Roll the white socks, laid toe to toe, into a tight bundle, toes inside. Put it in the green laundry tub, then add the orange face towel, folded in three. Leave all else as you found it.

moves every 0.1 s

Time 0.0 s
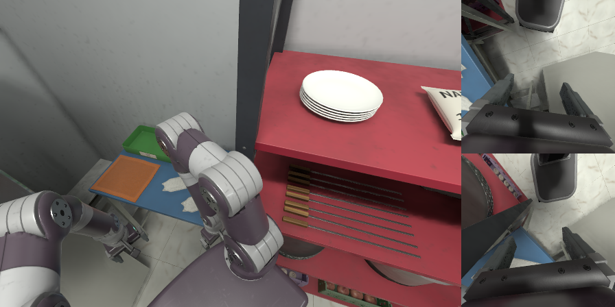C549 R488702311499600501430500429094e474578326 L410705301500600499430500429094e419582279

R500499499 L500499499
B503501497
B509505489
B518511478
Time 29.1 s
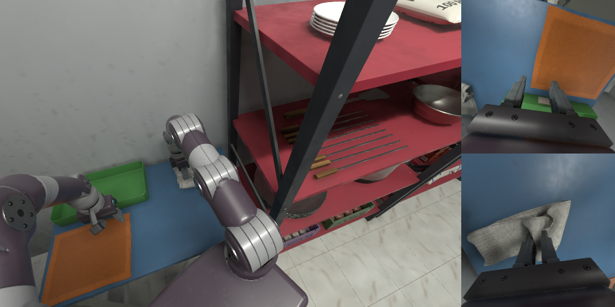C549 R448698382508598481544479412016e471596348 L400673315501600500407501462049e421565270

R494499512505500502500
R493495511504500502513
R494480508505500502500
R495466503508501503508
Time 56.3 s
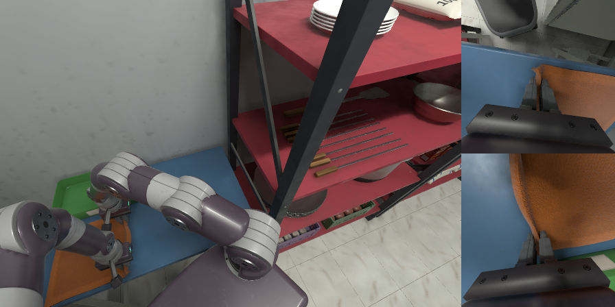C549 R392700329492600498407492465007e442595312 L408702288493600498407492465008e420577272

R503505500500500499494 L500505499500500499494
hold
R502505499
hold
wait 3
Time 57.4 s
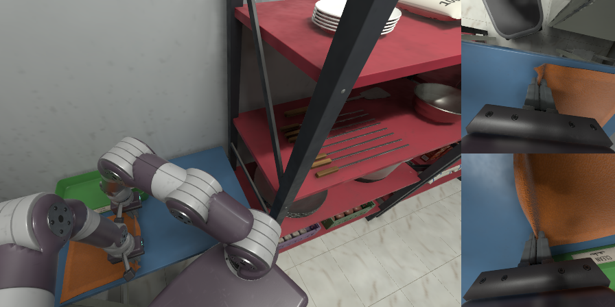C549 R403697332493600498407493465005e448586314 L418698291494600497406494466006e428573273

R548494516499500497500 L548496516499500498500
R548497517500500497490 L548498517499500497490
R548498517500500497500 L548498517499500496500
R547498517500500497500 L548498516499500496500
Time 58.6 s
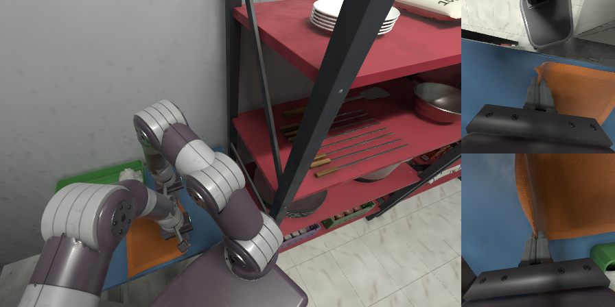C549 R444688348509600500407508465004e465570326 L459689307511599498407509466005e452570277

R476492490502500494500 L476492490502500495500
R476497491502500495500 L476497490502500495500
R476503490503499494500 L475503490503500495500
R476508490503499494500 L476508489503500495500
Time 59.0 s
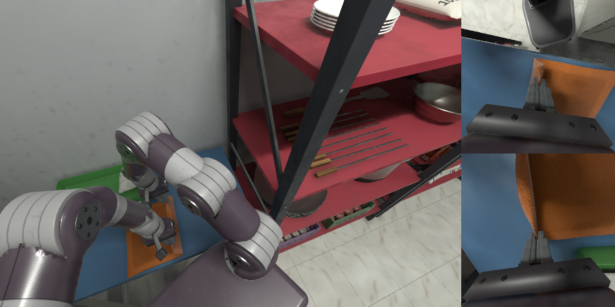C549 R434687344517599503408517465004e457574320 L450689303518598501408517466005e442568273

R476512491503500495500 L477512489503500495500
R479515491503500495500 L478515491503500495500
R482519492502500496500 L482519492503500496500
R486520493501500498512 L486520493502500498512
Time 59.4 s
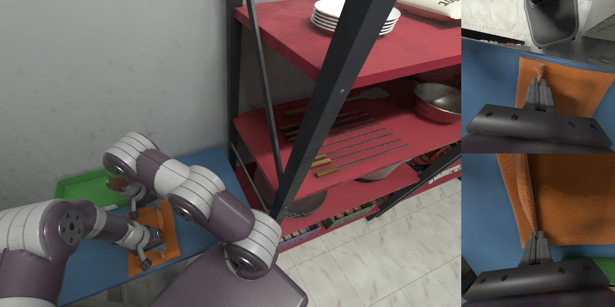C549 R424695340525597507409526466004e449584316 L440697299526597505409526466007e432574272

R488512495500500502500 L488512494500500502500
R488502495499500505524 L488501495500500505517
R488497495499500506500 L489497495499500506500
R488493494499499507505 L488494495499500507505
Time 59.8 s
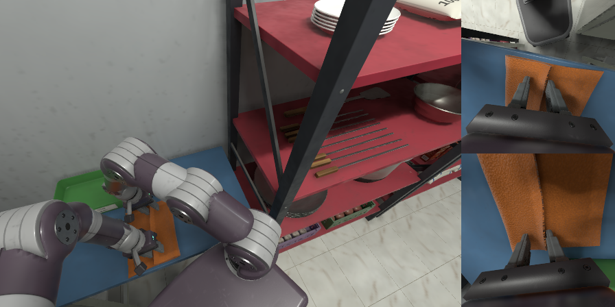C549 R419696338519598506408519466039e447587315 L434698297519598504408520466039e430576272

R483482493497500509500 L483482493498500508500
R478471491496500510505 L478471491497500510504
R472472489498500508500 L472472488498500508500
R467478487499500504504 L467479486499499505505
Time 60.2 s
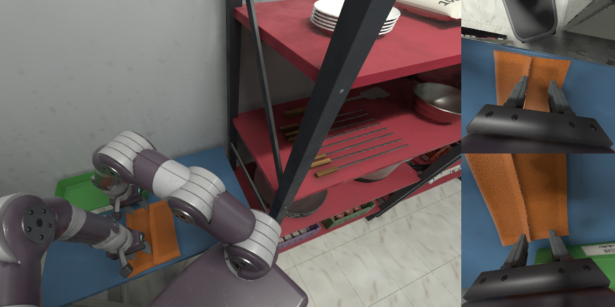C549 R407686334506600502406507465048e449580313 L423687293508600502406508466048e428565269

R462485485 L462485484
R463490486500500500500 L462490485500500501500
R477495491501500500500 L476494490
hold
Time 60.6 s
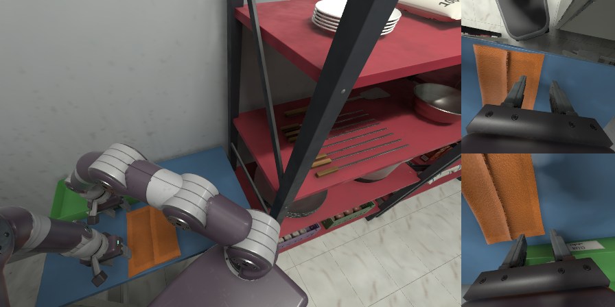C549 R396682330507600503407507465048e445585309 L411684289507600503407508465048e422562263

L501499499500500501500
hold
R501499500
R500502499 L501502499
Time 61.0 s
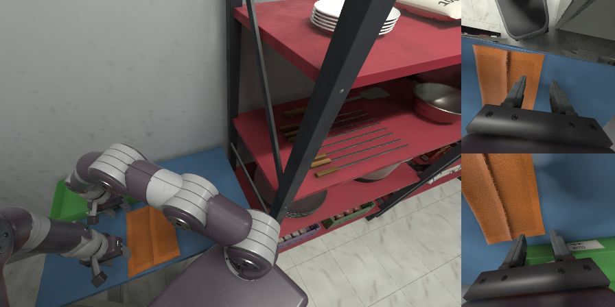C549 R396682330506600503407507465048e444585308 L411684288506600503406507465048e421562262

R502517497500498500500 L504517500500499500500
R505531496500497500500 L508532500500497500500
R504532498 L507532501
R503526499500499500500 L504526501
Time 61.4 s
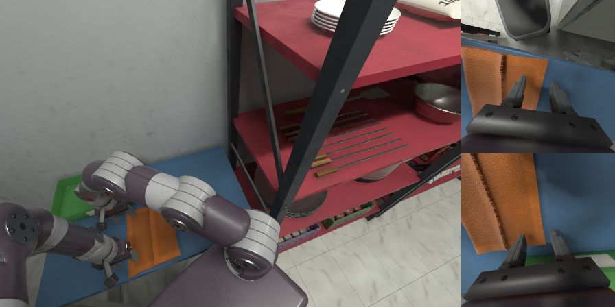C549 R397695329507600503408507463048e443591308 L413696288507600502407507463048e419570268

R503522499 L502522500
R503519499500500501488 L502519499501500500488
R504511500 L504511500
R506504502500500500479 L505504502500500500484
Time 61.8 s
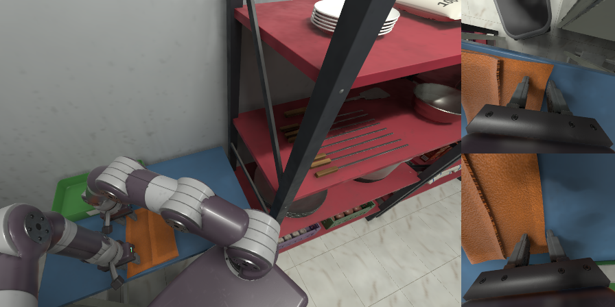C549 R397701329506600503408507462025e442597310 L414702289506600503407507463026e419577271

R507504503 L507504503
R507504503500500500490 L506504504500500499490
R508504502500500500490 L506504503500499500490
R507504502500500499493 L506504502500500500493
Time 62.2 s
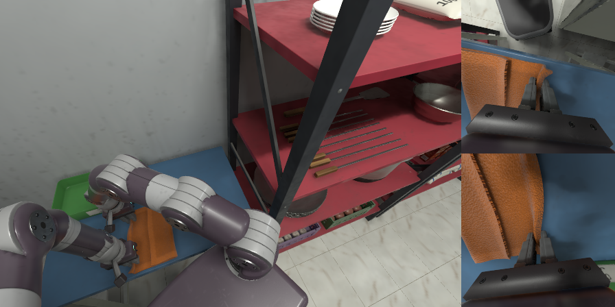C549 R399700330506600503408507462008e442595311 L416702290507600503408507462008e419577272

R508504502500500499493 L506504501500500500493
R507505502 L506505501
hold
hold
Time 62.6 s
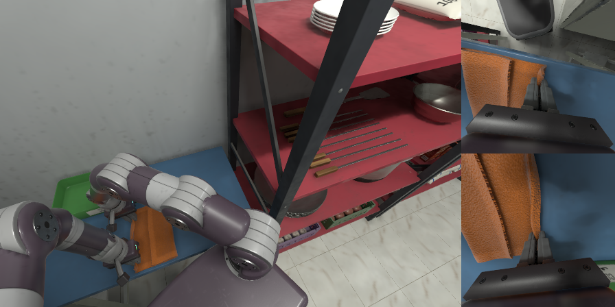C549 R400700331506600504408507462008e442595311 L417702291507600504408507462008e421577272

hold
R509492503498500501500 L508492502499500502500
R514479505498500503500 L513479504498500503500
R515470506498500505500 L515472506498500504500
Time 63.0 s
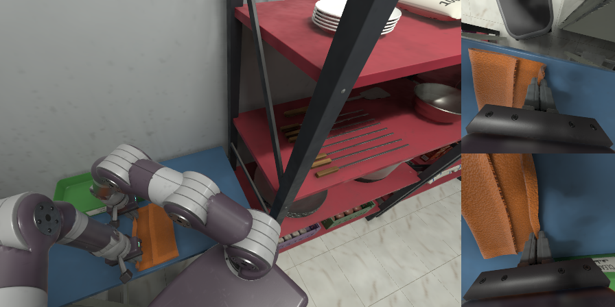C549 R404695331503600502408503462006e445589311 L420696291504600502407504462006e424572272

R516469505498500505500 L516472504498500505500
R519475506498500505500 L519476506498500506500
R523482508497500506500 L522482508497500506490
R526488510497500506500 L525488509497500506500
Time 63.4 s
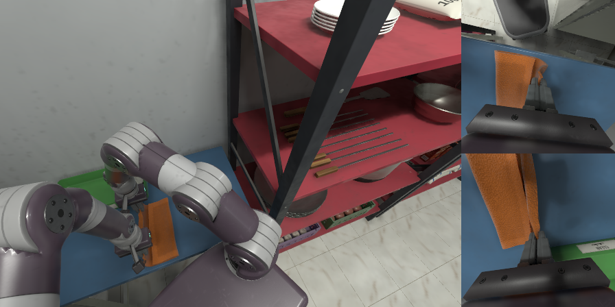C549 R412685335494600498408493462006e453576315 L429687295495600498407494463005e435564273

R527493511497500507500 L527494511497500507500
R527500510497500507500 L527501511497500508500
R527507510497501507500 L526507510497500508500
R525512509497500507500 L525512509497499507500
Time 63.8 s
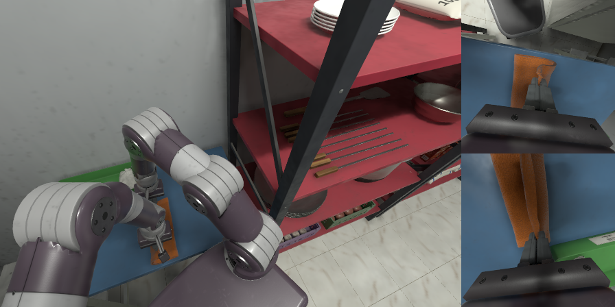C549 R422686339484599494409483463006e462571321 L438688299484598494409483464005e447566275

R523516508497500506500e512508519 L523516508498499506500
R519520507498500505500 L519520506498500504500
R516522505499500503511 L516521505499500503512
R514513504501500500500 L514513505501500499500
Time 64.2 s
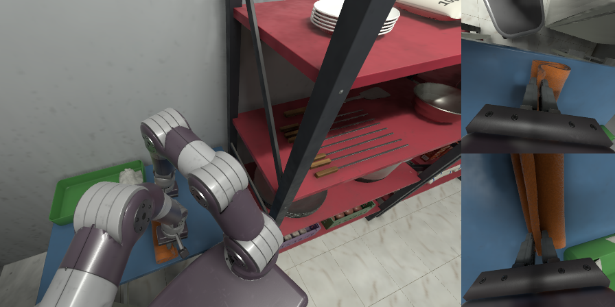C549 R432696343477597491410475464017e466577327 L448697302477597490410475463017e456576281

R513502503502499497516 L513503504502500496524
R512497503502499495500 L512498504503501495500
R512495504503500494506 L512494503503500494505
R510481503504498491500 L511480503504498491500
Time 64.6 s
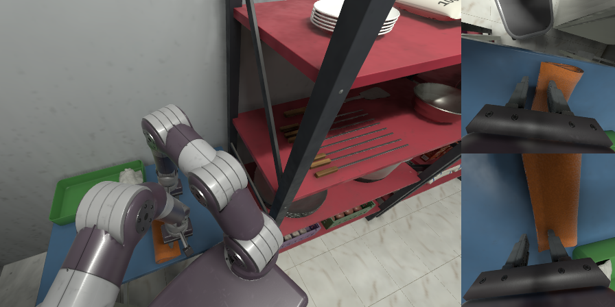C549 R437694345485599494409483462039e467575329 L453695305485599494409484462039e458575281

R507468502504494489500 L507467501505494489500
R499472501504482492500 L500472496506482491500
R491483499502470496503 L494484492506470494503
R486491499500463499500 L490491490505463496500
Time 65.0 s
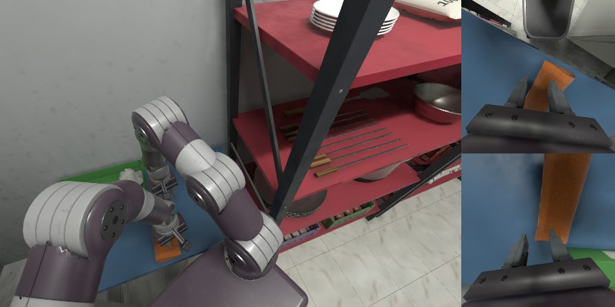C549 R436684346495600496425494434042e466568325 L453685304497600501425498434042e453565275

R485495498498460500500 L488495489504460497500
R484495498498459501500 L489496489504459498500
R484495498498459501500 L489495489504459498503
R484495497499459501500 L488495489504459498500
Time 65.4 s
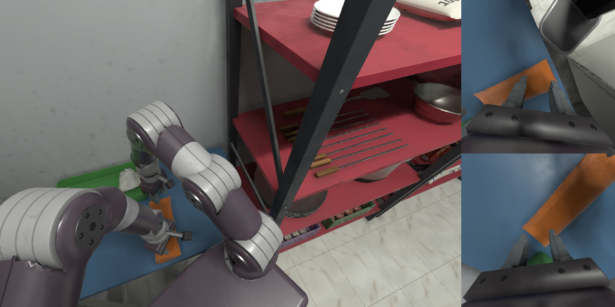C549 R429682345499600491478491403042e463570324 L448684299498600506478505403045e448561270

R485496498499459501503 L488496488504460498500
R484495499498459501500 L488496488504460498500
R485496499498462501500 L489495490504462499500
R492497499499477501500 L493497494502476499500
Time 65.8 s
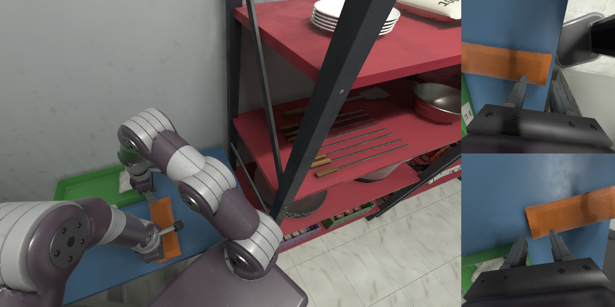C549 R423681345504599490535489407045e459573323 L443682295496599510534511406045e446559264

R498498498 L498499497
R500499499
hold
hold
hold
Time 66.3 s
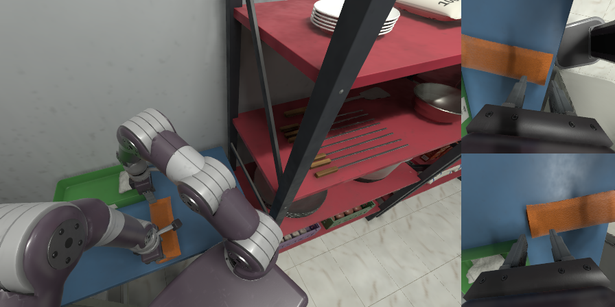C549 R422681345504599490537489408045e459573323 L442682295496599510536510407045e445559264

L501499498
R500499498
hold
hold
hold
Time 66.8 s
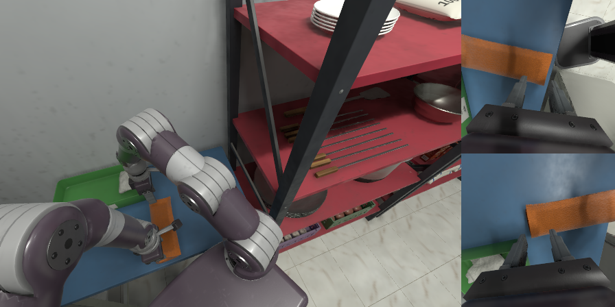C549 R422681345503599490537489408045e459573323 L443682294496599510536510407045e446559264

R503518499 L502518499
R504535499 L503535498
R504536500 L503535499
R503529499 L502528499
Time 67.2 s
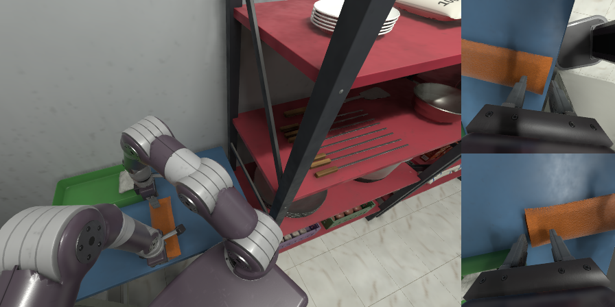C549 R423690345504599489537489408045e456581325 L443692294496599509536510407045e446569267

R501523499 L501522498
R501520498501500500489 L501518499501500500490
R501512498 L500511500
R501504498500500500490 L499504501501500500478
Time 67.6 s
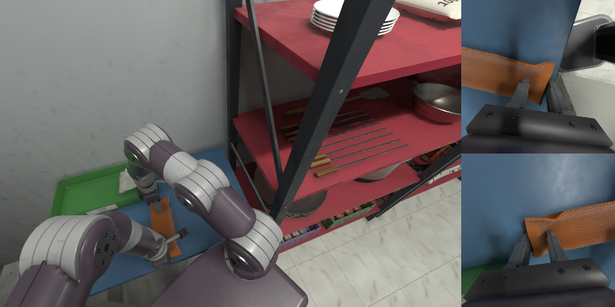C549 R423700345504599490537489408035e454587327 L444701295496599510536511408037e446577268

R501504498500500500490
R501504499500500500490 L499503499499500500490
R501504498500500500490 L499503499499500500490
R500504499501500500490 L499503498499500500491
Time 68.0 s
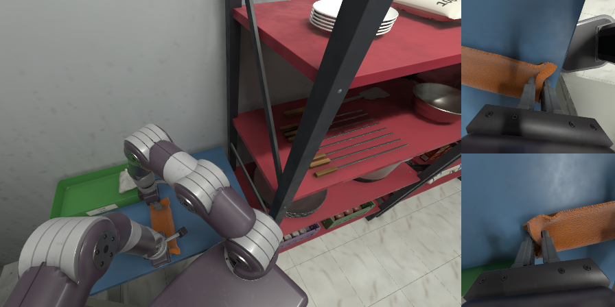C549 R423700344504599488537488408019e454587327 L443701297496599512536513408017e445577268

R501504498500500500491 L499503499499500500491
R500504499500500500493 L499504498499500500494
R501504499501500500493 L499504498499500500494
R501502499501500501494 L500501498499500500494
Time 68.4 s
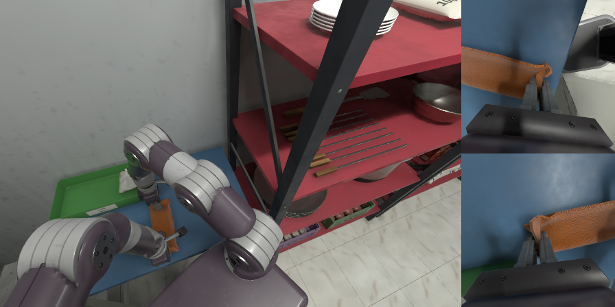C549 R424700344505599488536487408013e453587327 L442701297496599513536514408012e445578267

R502490496501500500494 L499490500
R502479494501500500494 L497481502
R502482495 L498484501
hold
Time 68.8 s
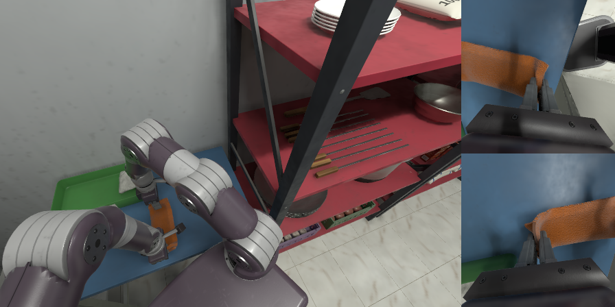C549 R425694341504599489537488408011e456581324 L442695297496599512536512408011e445572268

Re501500500 L501498500e500498505
R500499500
hold
hold
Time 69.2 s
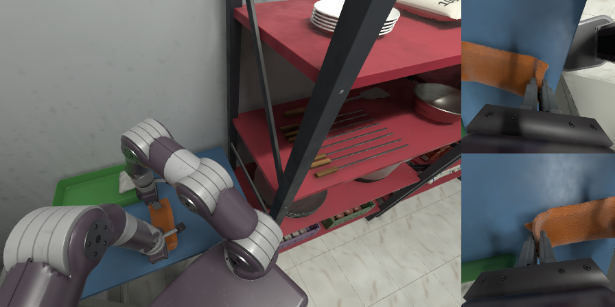C549 R425694341504599489537488408011e456581324 L442695298496599512536512407011e445571269

R498481501500503500500 L495482500500502500500
R495465503500505500500 L488465501500505501500
R494463504500508500500 L482463501500507501500
R494468505500511500500 L477469502499510502500
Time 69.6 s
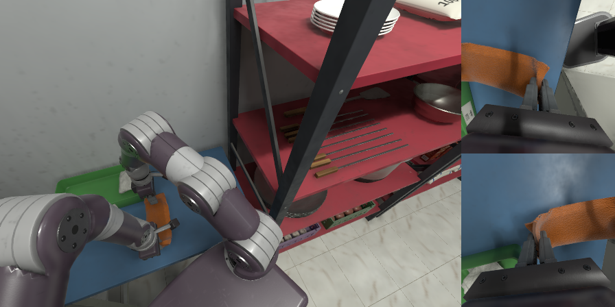C549 R423685343503599489532488406011e459574322 L439686298496599512531513406010e442561268

R493477507500516501500 L467478505499516504495
R492486508501521502500 L457485509500520506495
R492491508501524502500 L452490510500523508500
R492492508501525502500 L450491510499524508500
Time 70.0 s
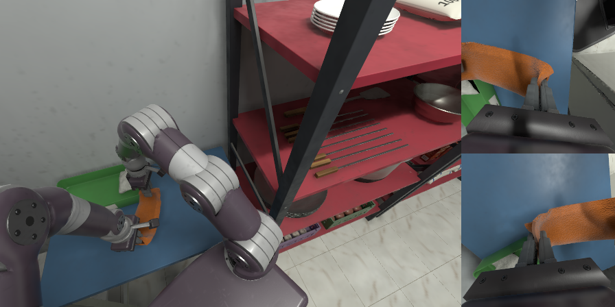C549 R420675346497599489501489401011e461571322 L421677302492599514501514401007e433556266

R492493508501526503500 L450491511500524508500
R491494508501526503500 L450491512500524508500
R489495507501523502500 L450493514501523508500
R484496506502521502500 L450495516502522508500
